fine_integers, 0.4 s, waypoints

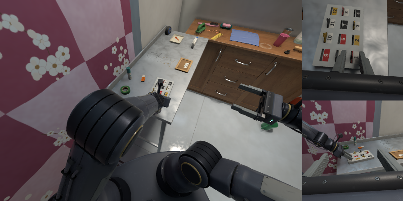R 210 -435 243, 79 60 -7, 60 -80 -1, 110. L 432 -222 45, 54 -45 -71, -64 -77 0, 28. Camera 40 -26 616, 56 -18 -81, -31 -95 0
20982,-43457,24332,-19191,-6398,-17873,11000,43197,-22221,4532,25289,-9219,10356,2795

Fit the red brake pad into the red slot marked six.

20904,-43401,24337,-19189,-6412,-17878,11000,43302,-22370,4381,25273,-9210,10373,0
